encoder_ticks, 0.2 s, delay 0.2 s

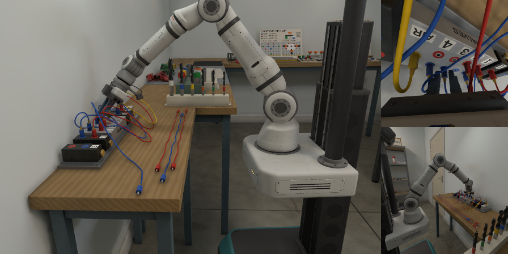R joints 16 31 98 57 34 -90, 715 -73 84, 56 33 -76, -51 86 0, 18. Torso joints 362. Base. Camera 397 1028 411, -2 -94 -33, -100 3 -2
2225,2398,3164,2698,2436,1023,18,362,0,0,2048

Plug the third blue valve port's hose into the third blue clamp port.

2253,2268,3216,2575,2512,1195,18,362,0,0,2048
